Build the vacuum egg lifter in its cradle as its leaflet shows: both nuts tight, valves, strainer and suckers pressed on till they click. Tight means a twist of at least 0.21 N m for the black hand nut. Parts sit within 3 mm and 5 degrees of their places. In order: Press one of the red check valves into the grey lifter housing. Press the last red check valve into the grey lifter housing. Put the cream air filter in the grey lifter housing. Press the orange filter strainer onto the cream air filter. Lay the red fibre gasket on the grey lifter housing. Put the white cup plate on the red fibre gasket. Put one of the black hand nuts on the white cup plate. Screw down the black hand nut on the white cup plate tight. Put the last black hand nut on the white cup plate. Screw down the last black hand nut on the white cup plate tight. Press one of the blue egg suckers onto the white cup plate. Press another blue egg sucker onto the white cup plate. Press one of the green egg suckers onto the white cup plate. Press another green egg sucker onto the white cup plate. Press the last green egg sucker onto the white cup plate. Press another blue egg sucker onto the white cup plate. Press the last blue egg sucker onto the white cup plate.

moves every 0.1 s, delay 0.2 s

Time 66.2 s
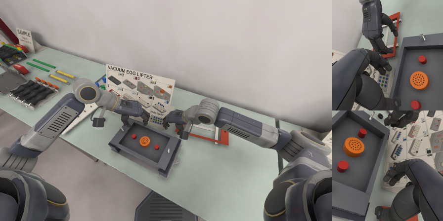C552 R511634327500600499416501554050t515515624i524580625m507580625r490540566l479539560e605593285 L470619325500600499403500477054t515488625i524419625m506419625r490460566l479461560e390594274 E500552

R550504514501494499500r501500500 L543526517501510499500
R550505514500494500500e513494479 L543526516501510500500e534501531
R550505513500494500500e509495483 L543526516501511500500e537499530
R550506513500494500500e506498487 L542526517500511499500e540500527
R549507514501495500500e503500492 L542526517500511499500e543500524
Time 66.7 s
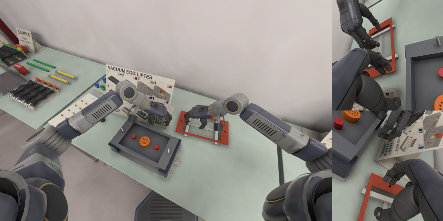C552 R538636335500600499410500544053t515513624i524581626m507581625r490540566l479539560e615589270 L493633334499600500400499497054t515488625i524419625m506419625r490460566l479461560e406596292 E500552

R548509514501495499500e501500496 L541526517501510499500e545499521
R548510513500494499500e500500501 L537523515501506499500
R548511512500494499500e499499505 L529519512
R547512513501494500500e497499509 L516510507
R545514512501495500500e496499512
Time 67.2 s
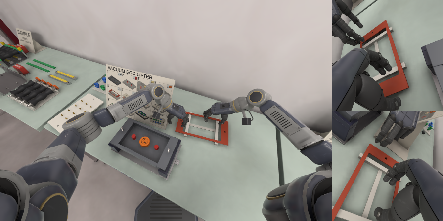C552 R567642344500600500406500534053t515513624i524581626m507581625r490540566l479539560e617588266 L517648344499600499401500516054t515488625i524419625m506419625r490460566l479461560e432595306 E500552

R538516510500497499500 L498499500501500500500
R531515508 L498499499
R517509504
R505503501
hold
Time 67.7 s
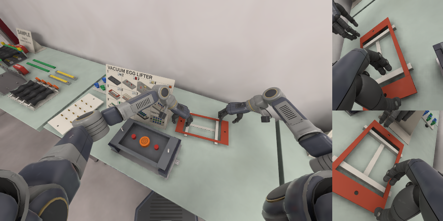C552 R588649350500600500404500528053t515513624i524581626m507581625r490540566l479539560e615589270 L520650346499600500401499516054t515488625i524419625m506419625r490460566l479461560e434595306 E500552

hold
hold
hold
hold
R498499499
hold
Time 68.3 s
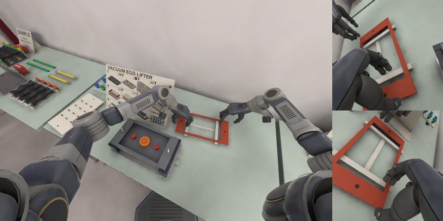C552 R589650351500600500404500528053t515513624i524581626m507581625r490540566l479539560e615589271 L520650346499600500401499516054t515488625i524419625m506419625r490460566l479461560e434595306 E500552

hold
hold
R498506499 L497506499
R496514498 L496514499
R496517498 L497517499500500499500
R498517499 L498517499
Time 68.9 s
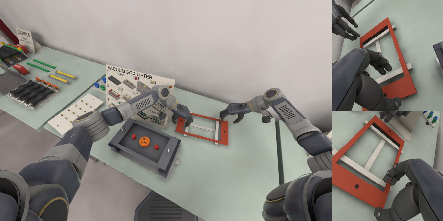C552 R588652351500600500404500528053t515513624i524581626m507581625r490540566l479539560e614591271 L519652346499600500401499516054t515488625i524419625m506419625r490460566l479461560e434597305 E500552

R499517499 L499517499
R499516499e496504505 L499516499
R499509499 L499509499
L499502499
hold
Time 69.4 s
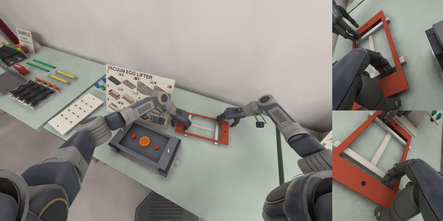C552 R588661351500600500404500528053t515513624i524580626m507581625r490540566l479539560e612593272 L519661346500600500401500516054t515488625i524419625m506419625r490460566l479461560e435600303 E500552

R499502499t500504500i500496500m500496500 Lt500496500i500504501m500504500
Rt500505500i500495500m500495500 Lt500495500i500505501m500505500
Rt500505500i500495500 Lt500495500i500505500m500505500
Rt500504500i500494499m500496500 Lt500495500i500506500m500505500
Rt500504500i500494500m500496500 L499499499t500496500i500506500m500499500
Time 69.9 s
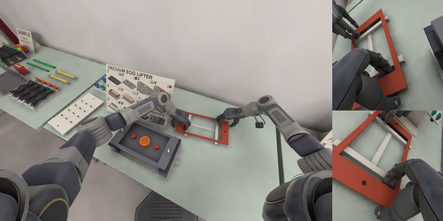C552 R588661351500600500404500528046t515515624i524576626m506577625r490540566l479539560e612593272 L519662346500600500401500516047t515485625i524423626m506422625r490460566l479461560e436600304 E500552

Rt500504500i500499500m500496500 Lt500496500i500501500m500499500
Rt500501500m499500500 Lt500495500
Rt500504499i500497499m500499499r500500499l500500499 Lt500498499i500504499m500502499
Rt500509499i499494499m500496499r500500497l500500497 Lt500494499i499508499m500505499r500500498l500500498
Rl501500497 Lt501492498i499510498m500506499r500500497
Rt500509499i499493499m500495499r500500497 Lt501491498r500500497l501500497
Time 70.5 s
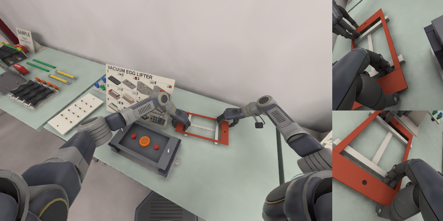C552 R588662350500600500404500528040t515519624i524574626m506574625r490540566l479539559e612593272 L519662346500600500401500516040t515479625i524425626m506423625r490460566l479461560e436600303 E500552

Rr500500497l501501497 Lr500500497
Rm500495499 Lt501490498i499507499r500500497l501499498
Rr499500497l500500498 Lr500500497l500500498
Rr499500497l500500498 Lr500500497l500500498
hold
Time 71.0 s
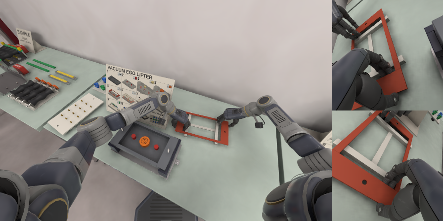C552 R588662350500600500404500528038t515521624i523573626m507574625r491540561l479540555e612593272 L519662346500600500401500516038t515479624i524427625m506425625r490460562l479460556e436600303 E500552

R500497499 L499497499t501491499r500499497l500499498
R500494499r500501498l500501499 L499494499
R499490499 L498490499
R499486498 L498487499r499499499l500499498
R499484498r500502499l500501499 L498485499
